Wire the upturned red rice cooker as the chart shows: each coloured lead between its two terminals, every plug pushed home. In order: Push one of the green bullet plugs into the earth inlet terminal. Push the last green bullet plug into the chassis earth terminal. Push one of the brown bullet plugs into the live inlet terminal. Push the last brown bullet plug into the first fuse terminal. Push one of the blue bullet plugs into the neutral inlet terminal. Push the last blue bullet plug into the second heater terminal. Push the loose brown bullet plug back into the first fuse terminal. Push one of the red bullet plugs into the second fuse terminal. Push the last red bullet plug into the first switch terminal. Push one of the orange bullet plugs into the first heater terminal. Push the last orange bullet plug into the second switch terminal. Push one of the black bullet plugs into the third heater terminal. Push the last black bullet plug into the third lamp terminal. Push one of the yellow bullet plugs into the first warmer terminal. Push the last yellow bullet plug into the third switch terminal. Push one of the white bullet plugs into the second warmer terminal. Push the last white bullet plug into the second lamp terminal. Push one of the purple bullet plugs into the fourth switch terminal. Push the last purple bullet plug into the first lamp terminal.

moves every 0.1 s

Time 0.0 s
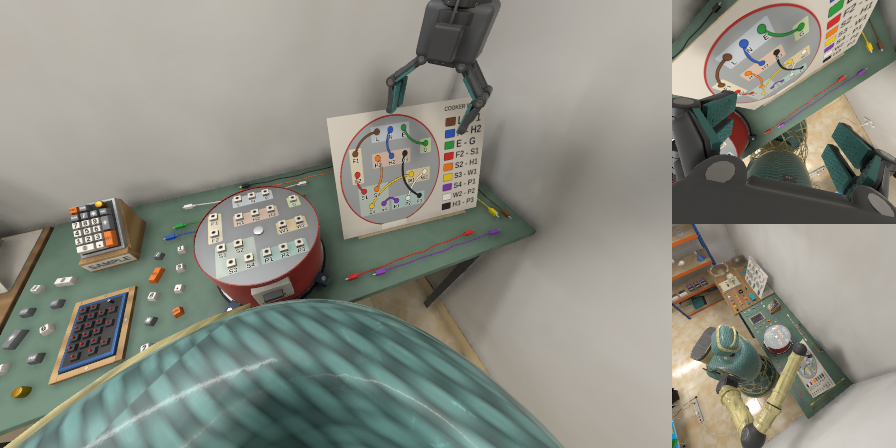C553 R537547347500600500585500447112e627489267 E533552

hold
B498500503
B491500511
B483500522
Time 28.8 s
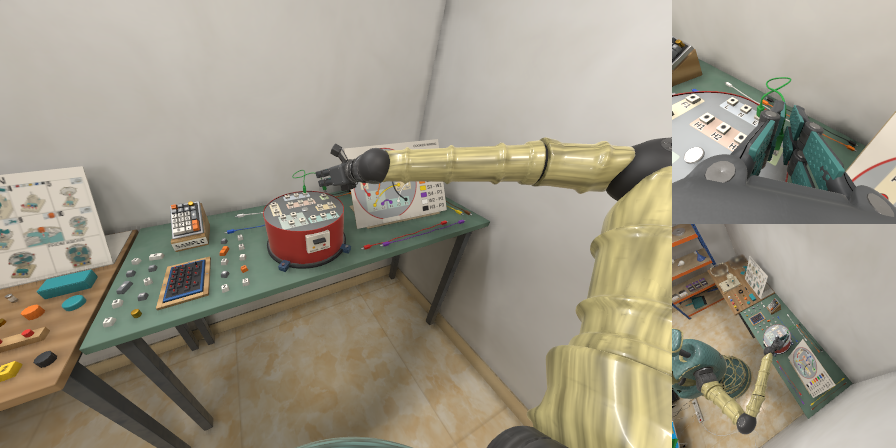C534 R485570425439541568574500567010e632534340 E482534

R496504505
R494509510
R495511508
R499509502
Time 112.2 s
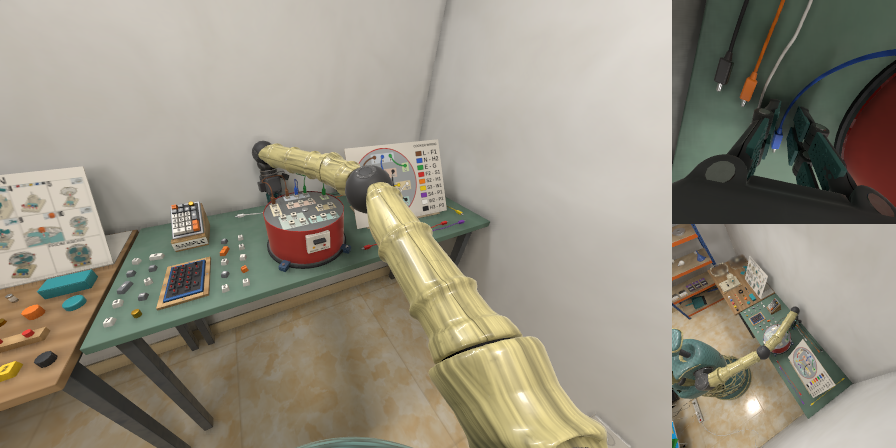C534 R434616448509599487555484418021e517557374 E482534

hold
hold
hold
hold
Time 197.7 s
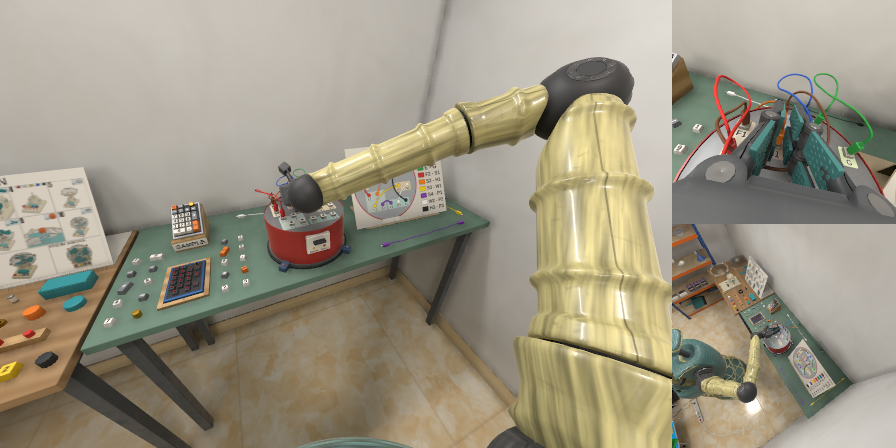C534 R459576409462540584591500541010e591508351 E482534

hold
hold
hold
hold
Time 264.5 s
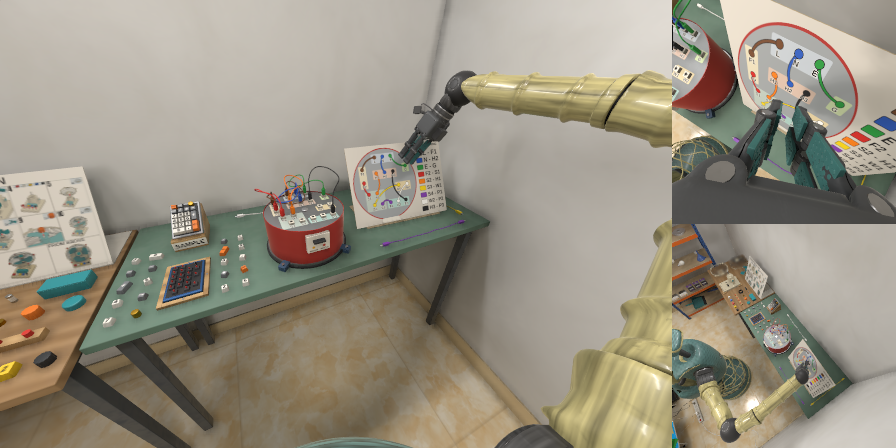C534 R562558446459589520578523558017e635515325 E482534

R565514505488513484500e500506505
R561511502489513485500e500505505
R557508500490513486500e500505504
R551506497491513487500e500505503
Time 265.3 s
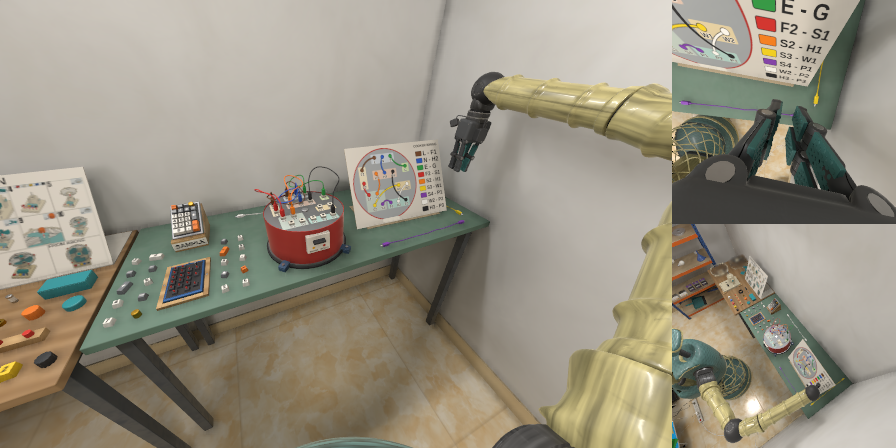C534 R606565445495600503597504523017e637521327 E482534

R519500497497506494500e499501502
R511499497498504496500e499501501
R505498498
hold
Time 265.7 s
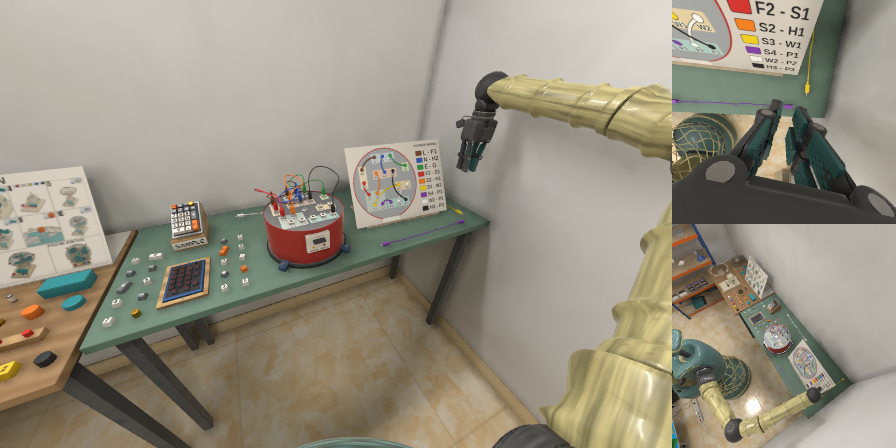C534 R611565445500600500598500518017e637521328 E482534

hold
hold
hold
R498499499
hold
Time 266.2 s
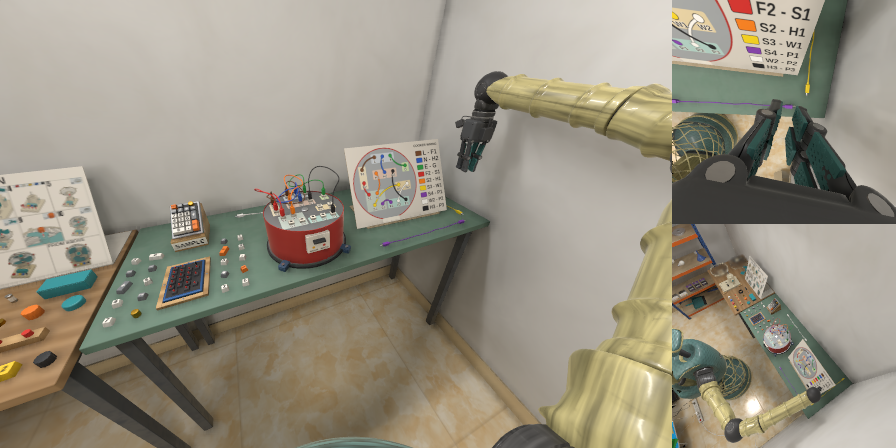C534 R610565444500600500598500518017e637521328 E482534

R498498499
hold
hold
R504509506500501500504
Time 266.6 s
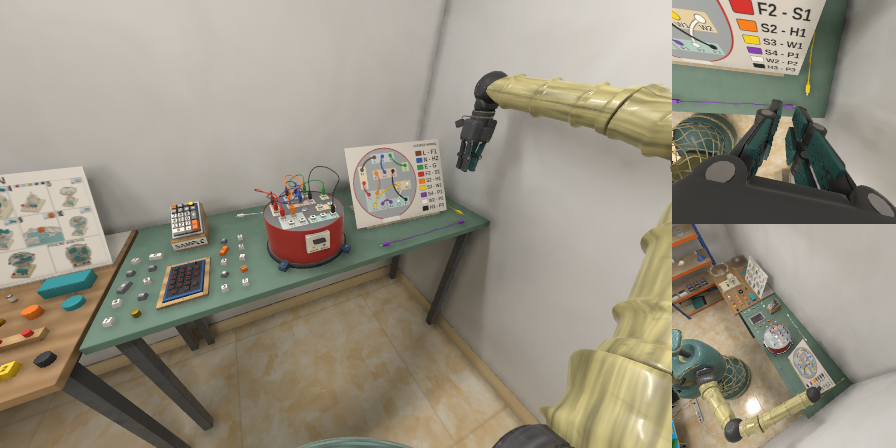C534 R610565445500600500598500518017e637521328 E482534

R510520513
R515531519500501500500
R518537522500501499500
R517541521500502499500e494518518
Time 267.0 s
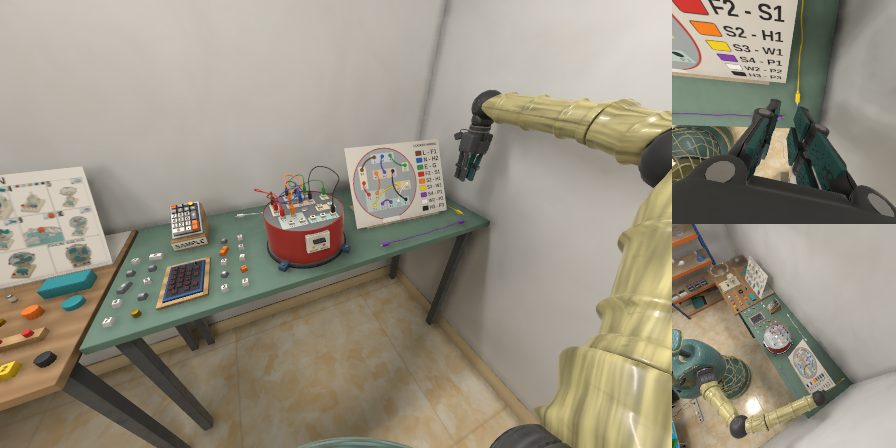C534 R617579453500600499599500516021e634525333 E482534

R514544519e496520517
R512546516501502500500e497519515
R509545513e498518512
R506542509501502499500e499517509
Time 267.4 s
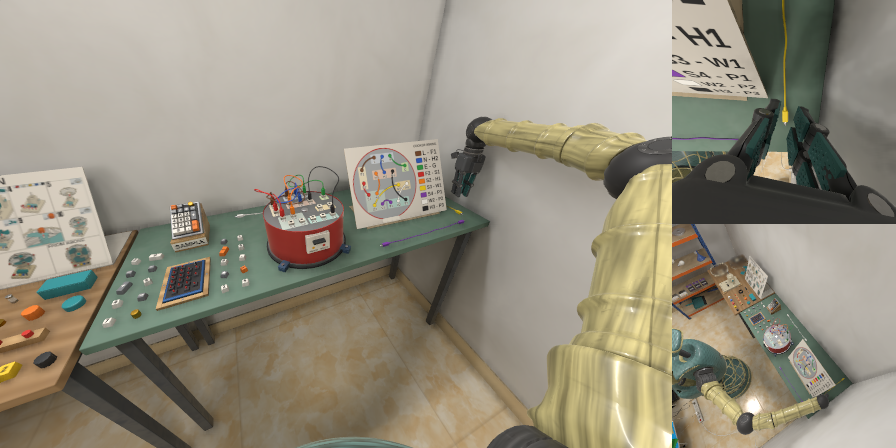C534 R622599460500600499599500513021e631533340 E482534

R503536505e501515507
R500528502
R499518501
R498509500
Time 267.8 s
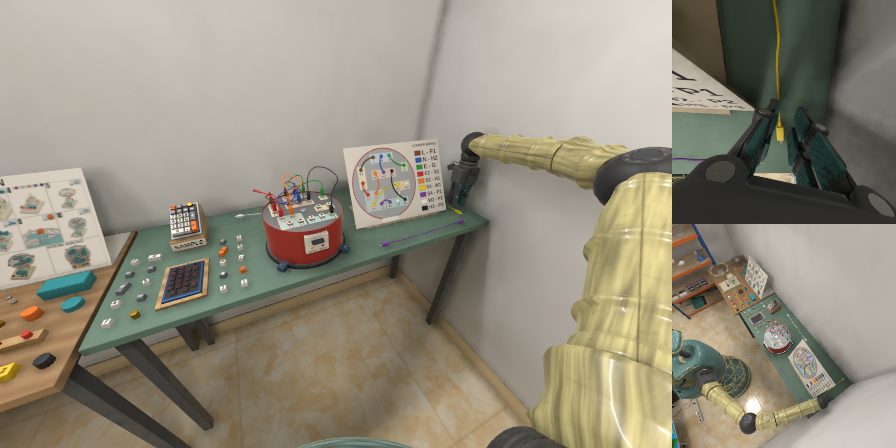C535 R621611461500600499599500513021e630538342 E482534

hold
R498498499500500500500
R498497498
R498499499500499500500
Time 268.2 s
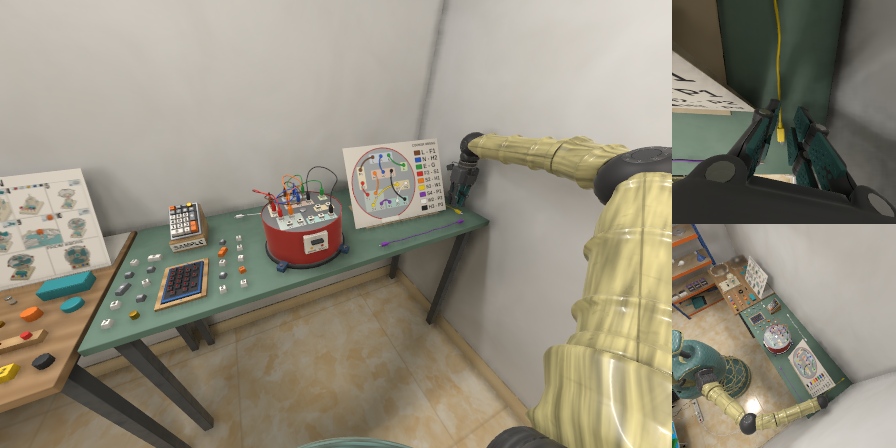C535 R620611461500600499599500513021e630538342 E482534

R498501499500496500500
R499504498500492500500
R499506498500490501500
R500506498500490501500
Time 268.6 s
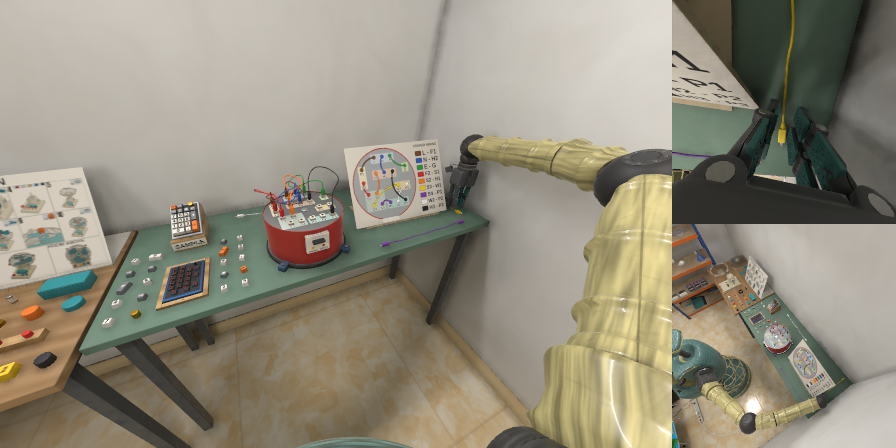C534 R621612461500600500597500524021e632539342 E482534

R501507499
R501507499500498500500
R501507499
R500505499
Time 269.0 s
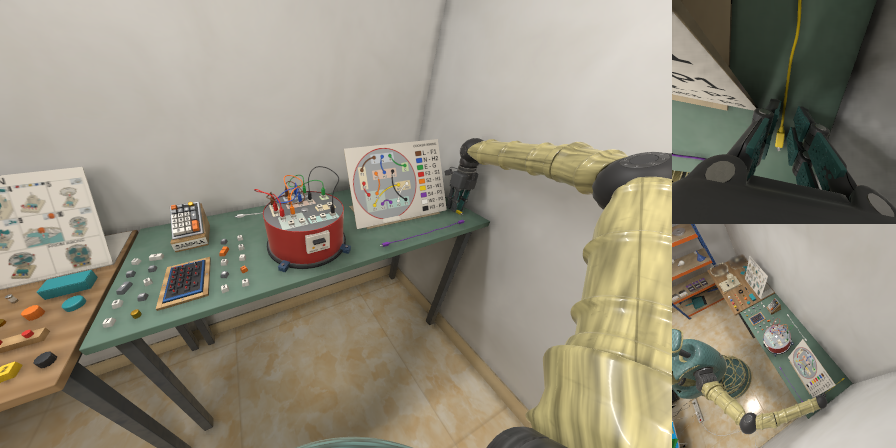C534 R622615461500600499596500528021e632540342 E482534

R499503499
R498501499
R498500499
R498500500
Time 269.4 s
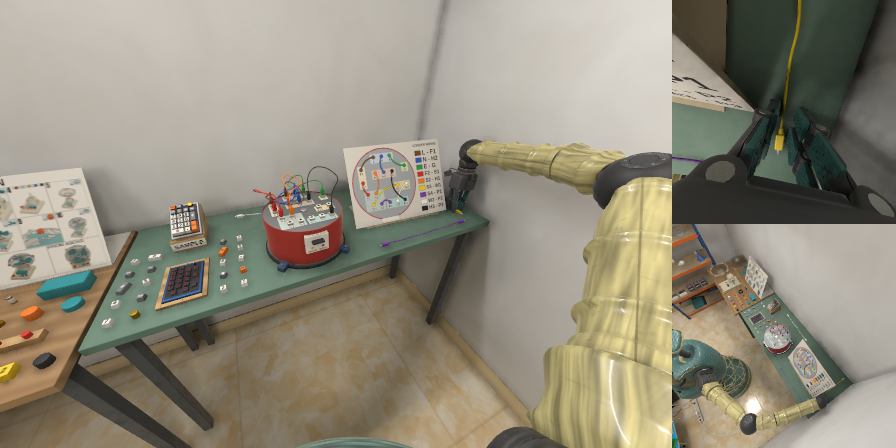C534 R621616461500600499596500528021e631540342 E482534

R498501500
R499502499
R499499499
hold
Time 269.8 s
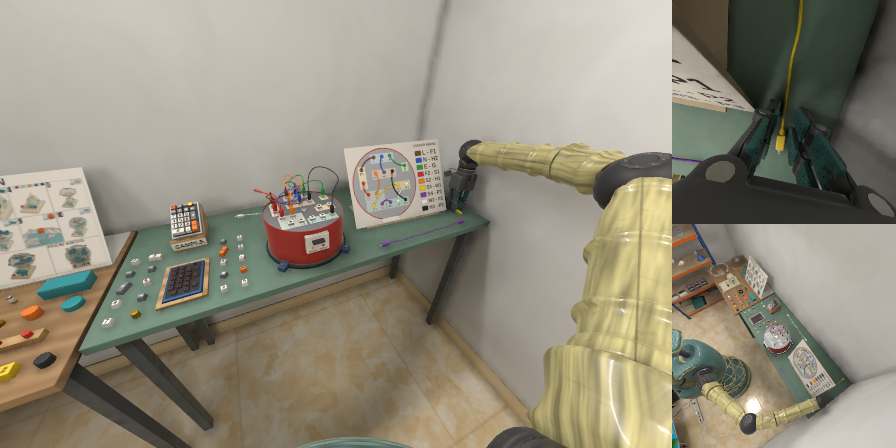C534 R621616461500600500596500528021e632540342 E482534

hold
hold
hold
hold
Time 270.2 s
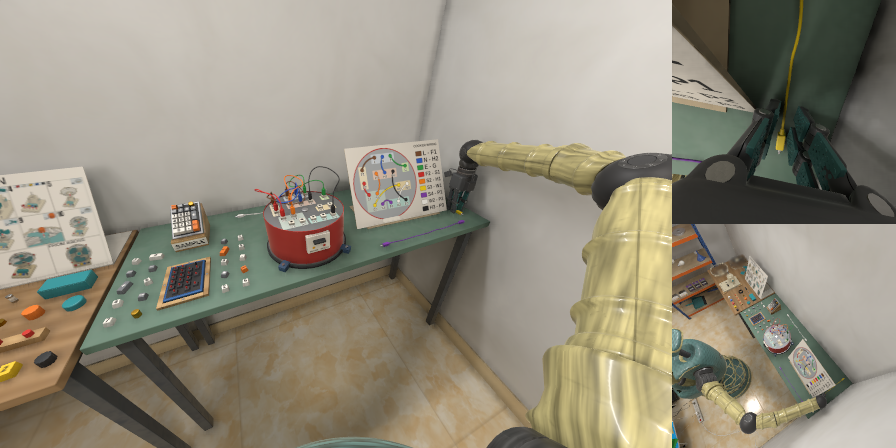C534 R622616461500600499596500528021e632541343 E482534

R500500500500500500488
hold
hold
hold
hold
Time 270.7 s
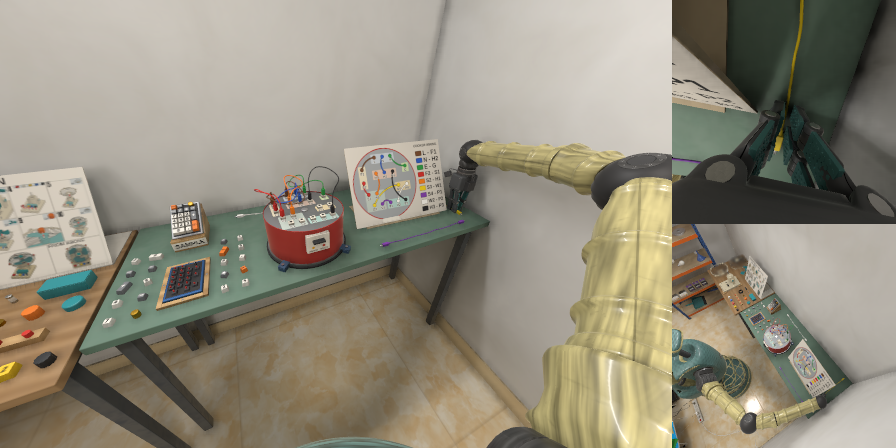C534 R622616461500600499596500528010e632541343 E482534

R499498499501500500497
hold
hold
hold
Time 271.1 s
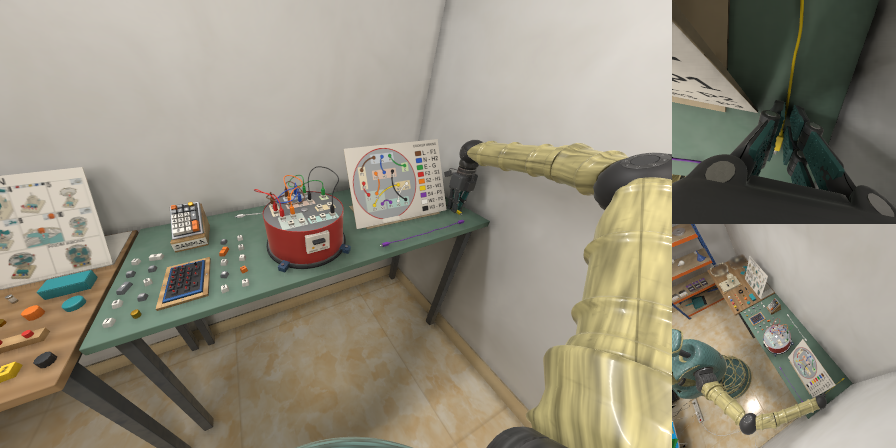C534 R621616461500600500596500528010e632540342 E482534

R500484498
R502466496500501500500
R504450489500504500500
R507444481500506500500e513484479
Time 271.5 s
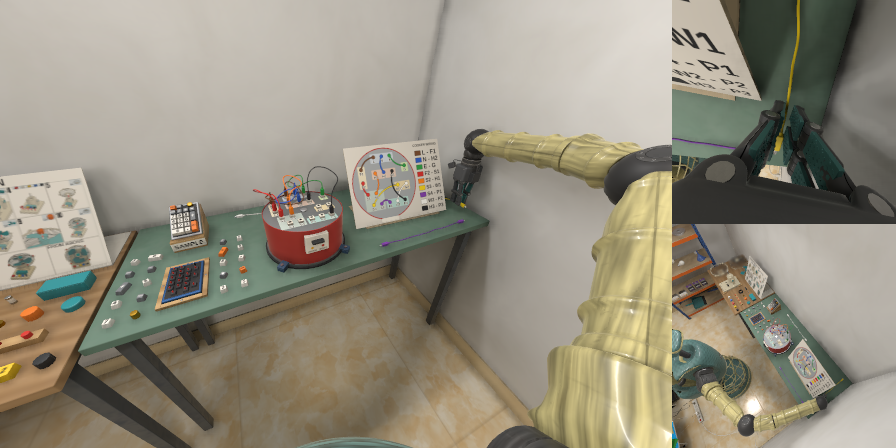C535 R622604459499600500597501525010e633535338 E482534

R509441475501508500500e518486474
R511443473501510500500e518487473
R512444472501510500500e516487474
R511445472501510500500e514488476
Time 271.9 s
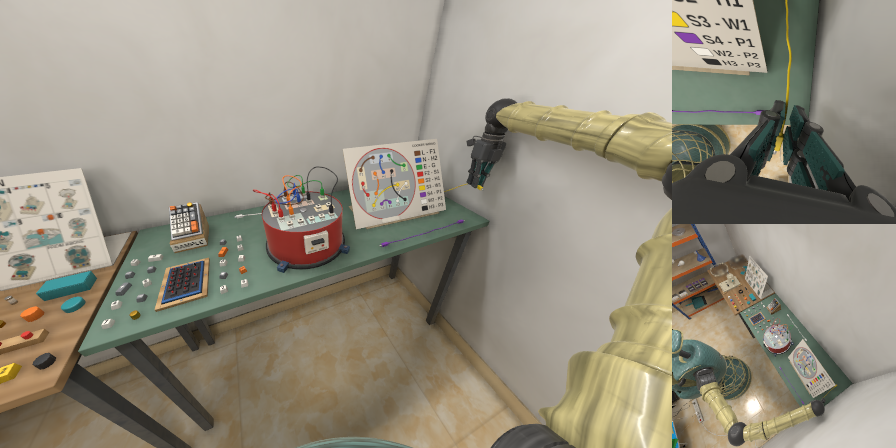C535 R627580448499600503599501512010e641529326 E482534

R512445472500510499500e512491477
R512445472500510499500
R510445472500511500500
R505446473501511500500
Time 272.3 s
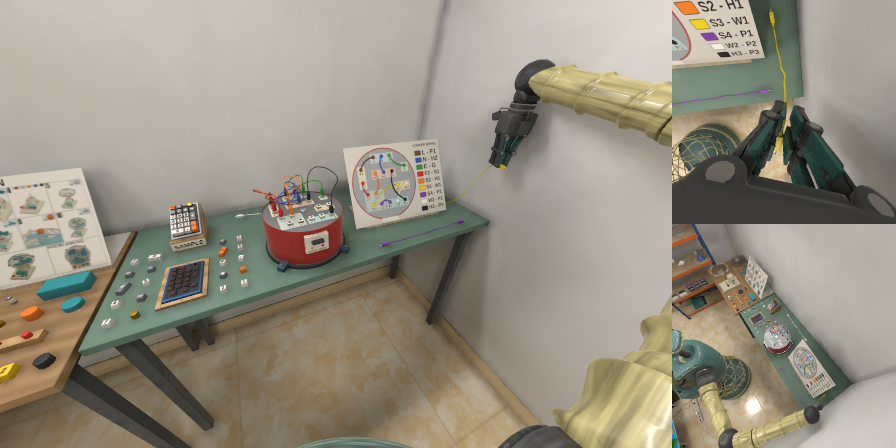C535 R633556436500600505600500497010e646523316 E482534

R488453475500511499500e502488485
R469462478500511499500
R452477486499512499500
R443491491499513500500
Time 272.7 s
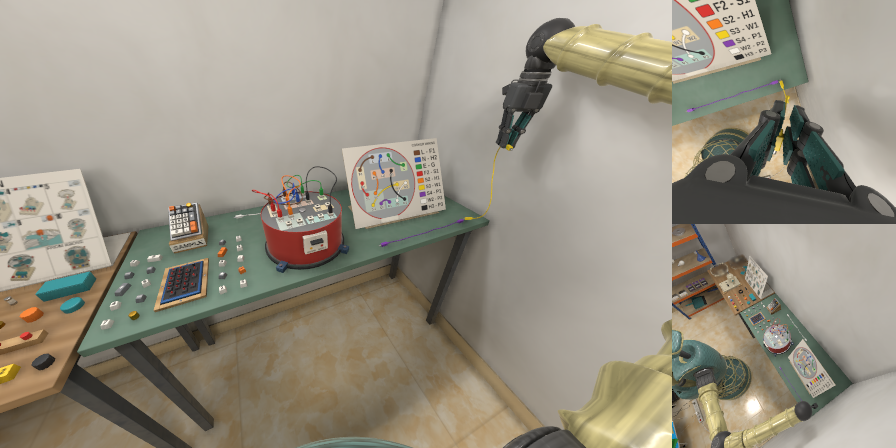C535 R621541426501600506598500480010e643516310 E482534

R438500494499513500500e490489505
R438503494500512500500e490492506
R440505491502512500500e492491503
R442506489505512499500e494490498
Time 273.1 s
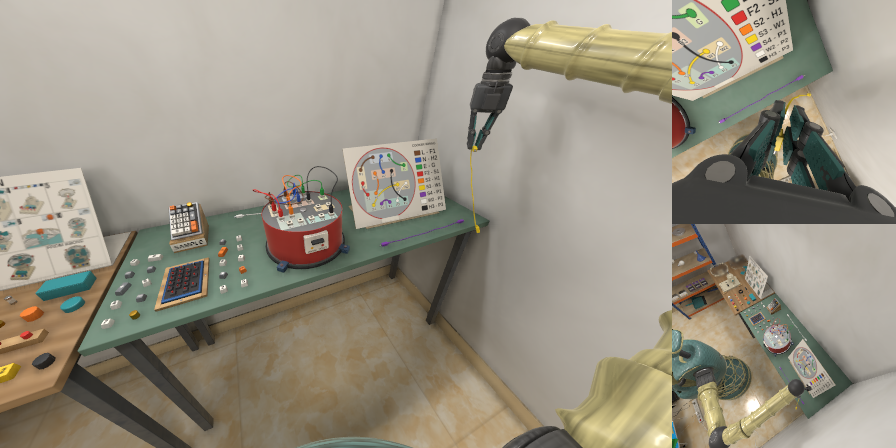C535 R596541423503600506593499462010e640509311 E482534

R446506485510510496500e497490493
R448509483514509493500e504502496
R447510480517508491500e508516506
R444509477518508490500e504516512
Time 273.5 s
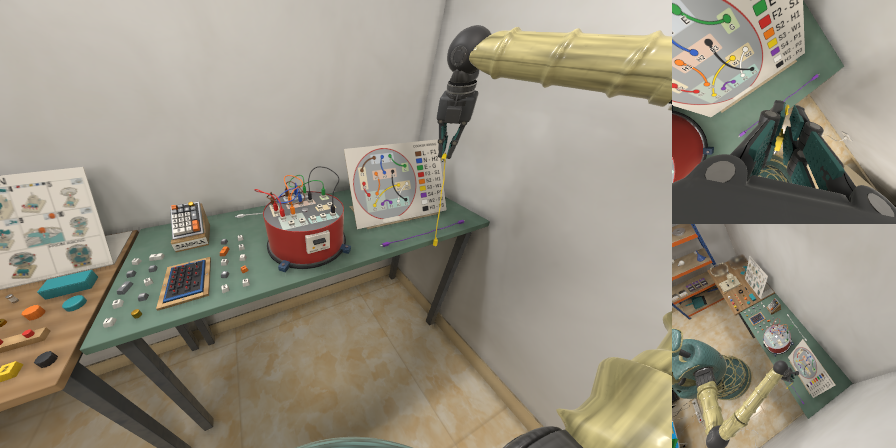C534 R574544416516596524586499450010e641509311 E482534

R443507474518508489500e494505515
R443506473517507489500e481486512
R444506472516504489500e470471507
R444504470514501490500e465465505
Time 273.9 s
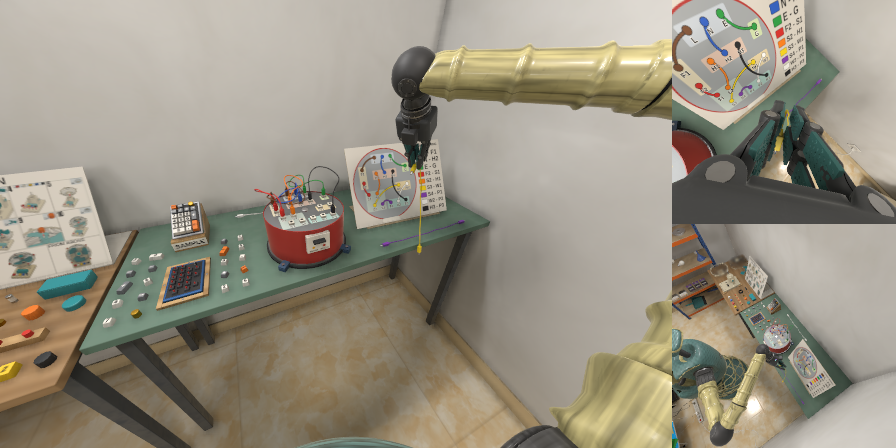C534 R550547404534582546581500441010e634504316 E482534

R445502469512493492500e470470503
R446501468509486494500e477477500
R449500467508482496500e487494506
R450498466508481496500e490499509
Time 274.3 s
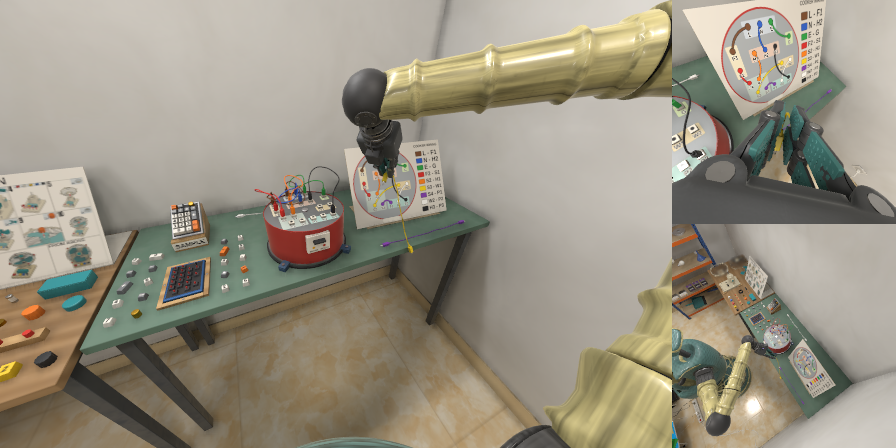C534 R527547390533569564589500455010e623494318 E482534

R450498466508480497500e487493506
R448498469509480497500e482486502
R448503485509482498500e475487508
R450511507508484499500e472493517
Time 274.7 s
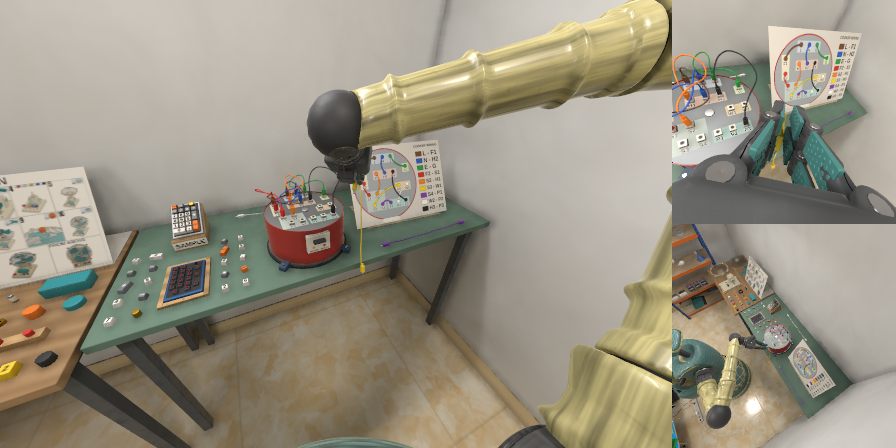C534 R506548378516558580598500481010e614489320 E482534

R459516530507486499500e477503524
R468519543508487499500e484512527
R473520549508487500500e489517528
R474521550508487501500e491520528
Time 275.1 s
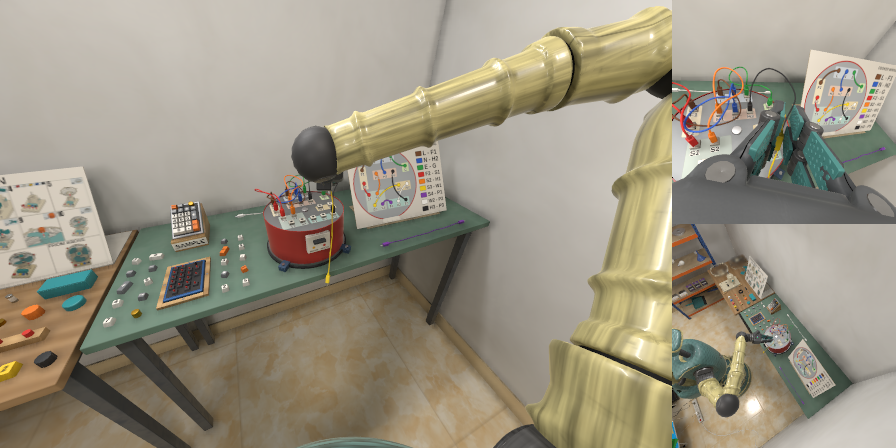C534 R490555393500548588600500500010e604492331 E482534

R479525541507490501500e488513521
R486530529505493500500e487510517
R493528515503496500500
R499524507
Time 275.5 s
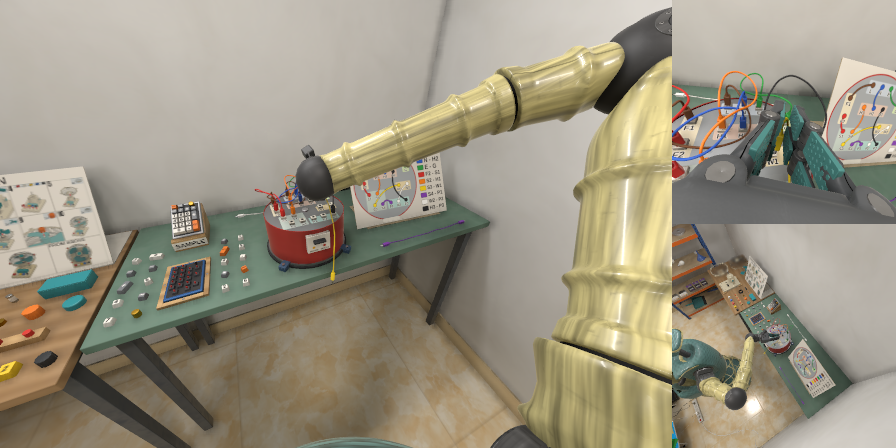C534 R483565405491542590599500510010e598497339 E482534

R501513503
R500504501
hold
hold
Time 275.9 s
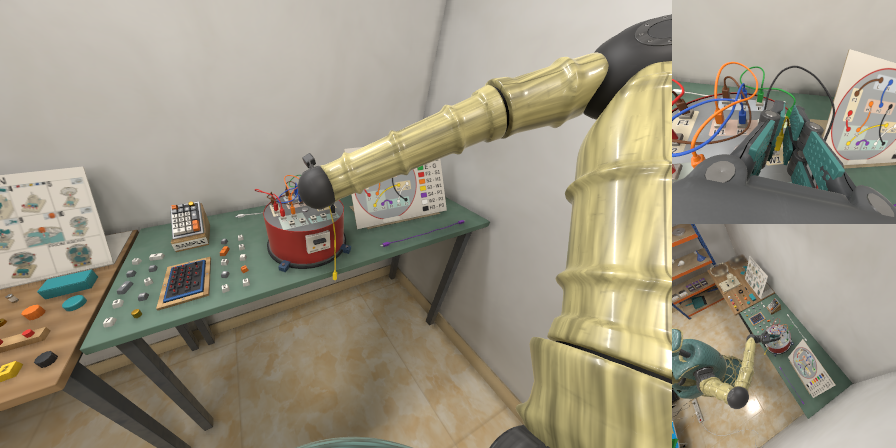C534 R482570406490541591599500511010e598499341 E482534

hold
hold
R501500500
hold
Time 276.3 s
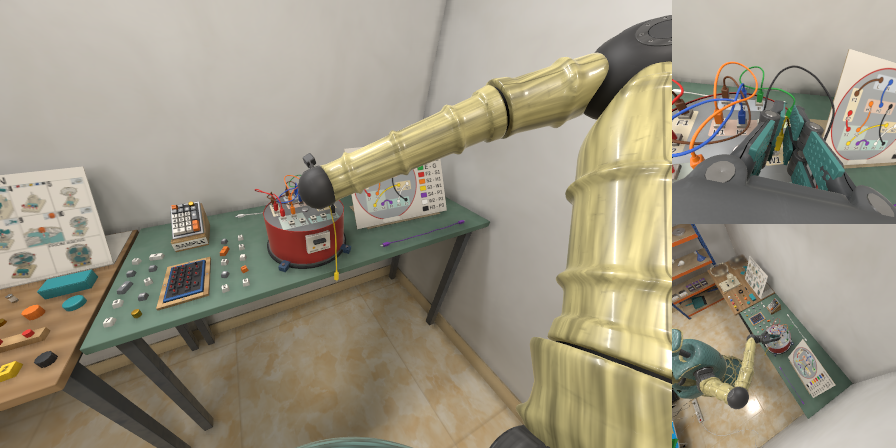C534 R483571406490541591599500511010e598499341 E482534

hold
hold
hold
hold
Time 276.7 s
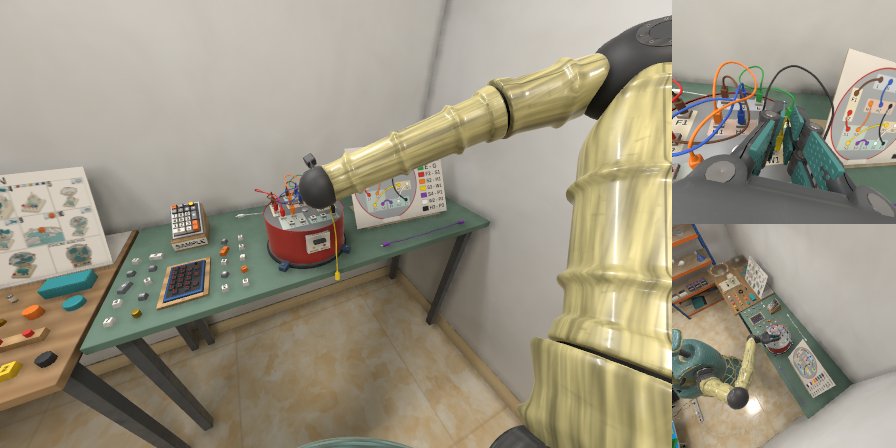C534 R483571406490541591599500511010e598499341 E482534

hold
hold
hold
hold
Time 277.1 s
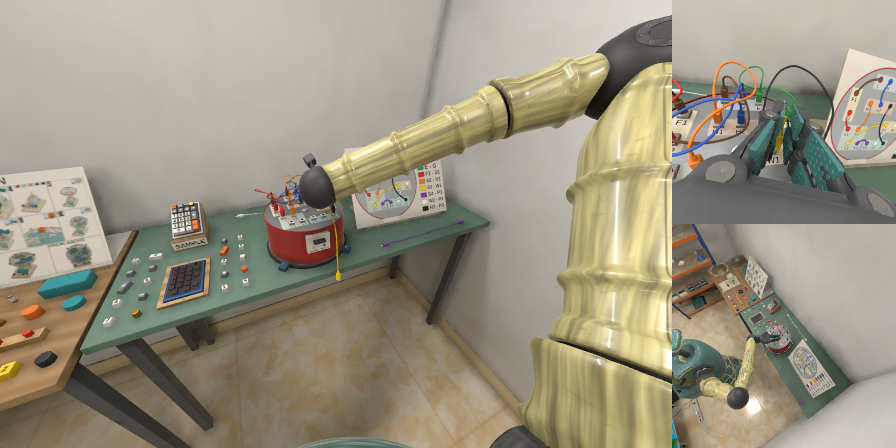C534 R483571406490541591599500511010e598499341 E482534

hold
R501486497
R505473493
R514465485498500500500
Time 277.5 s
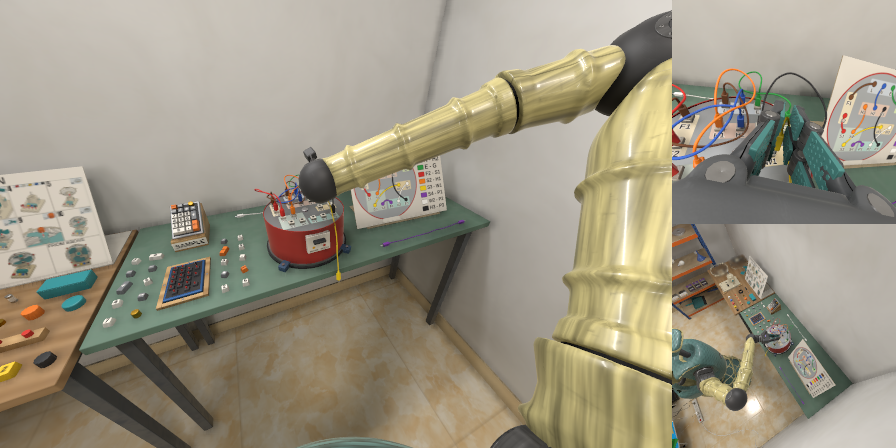C534 R484565405490541591599500511010e600497337 E482534

R523466478496500500500
R529469474496500500500e540499470
R531474474495500499500e541505471
R532477478494500499500e541510473
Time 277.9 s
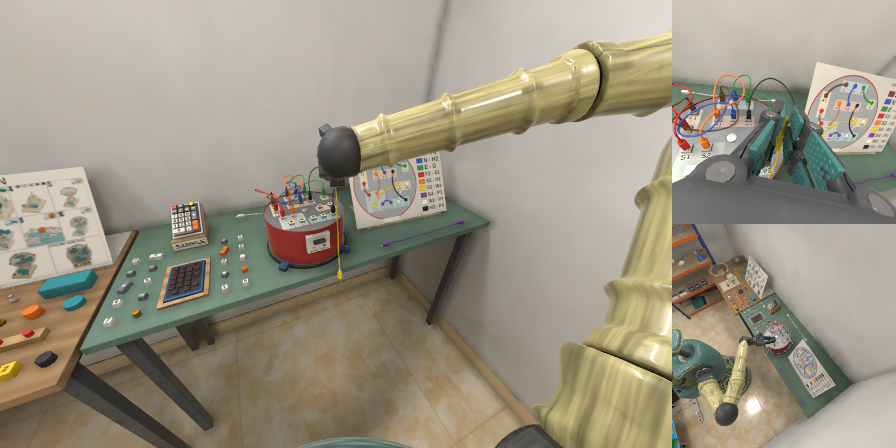C534 R496552395490547588599500511010e616496325 E482534

R533478481493500499500e543523483
R533479485493500499500e541532491
R533482491492500499500e536535495
R531482494493501499500e530533496
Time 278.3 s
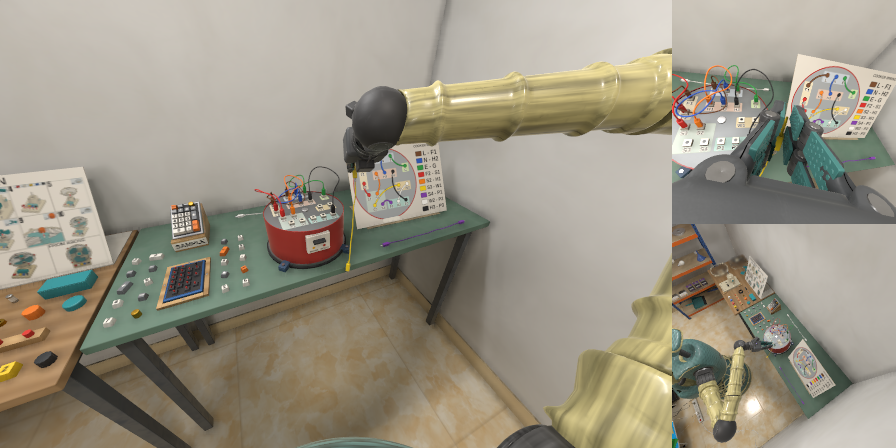C534 R510543388490556583599500512010e634508319 E482534

R529482497493501499500e524531499
R526482500494500499500e519523497
R523481504495500499500e513512494
R519480506496501499500e508505494
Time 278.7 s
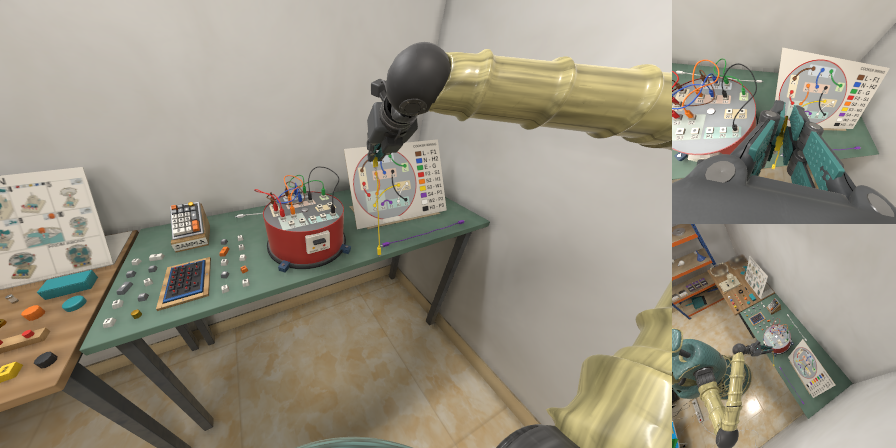C534 R522535388491563577599500512010e643518318 E482534

R514480509496501499500
R511483510
R508486509498500500500e500504503
R505489506e499508507
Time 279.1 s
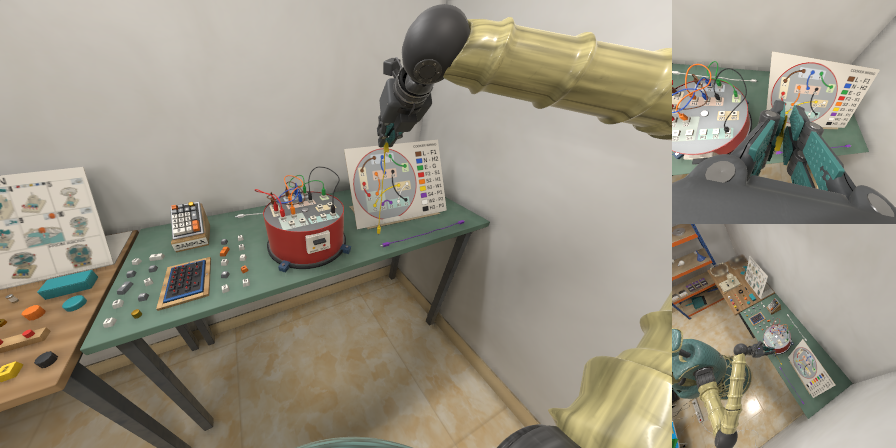C534 R527527392491566574599500511010e644519317 E482534

R503493505e499506506
Re499503503
hold
hold
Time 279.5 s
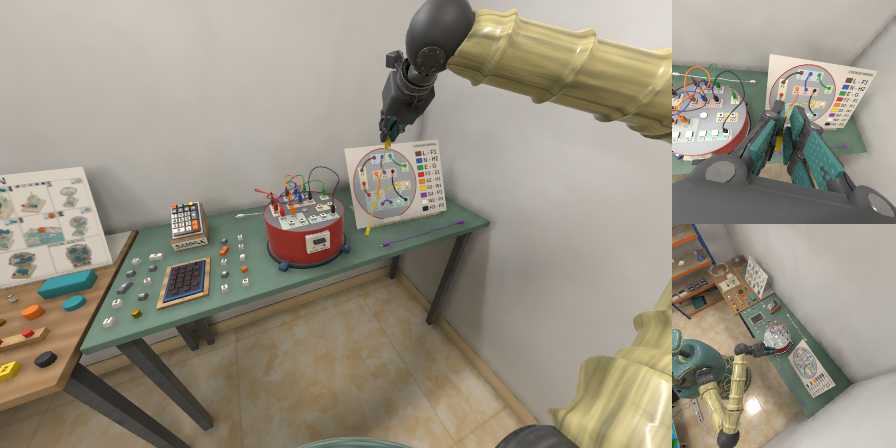C534 R528526393491567574599500511010e644521319 E482534

hold
hold
hold
hold
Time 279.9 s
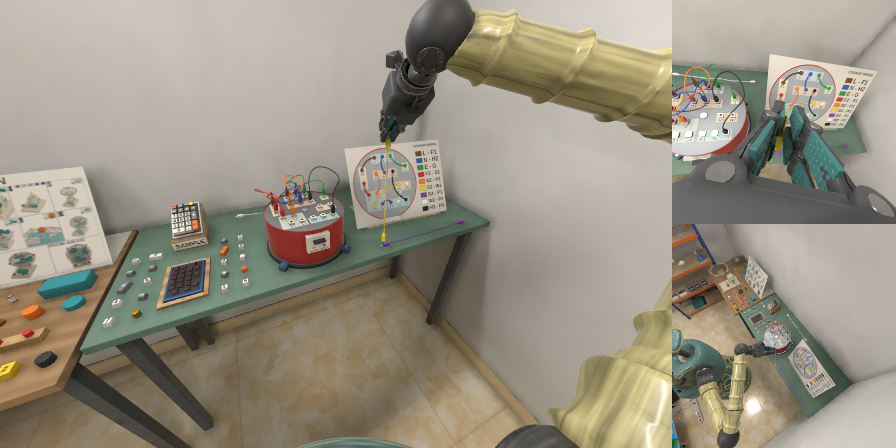C534 R528526393492566574599500511010e644521319 E482534

hold
hold
hold
hold
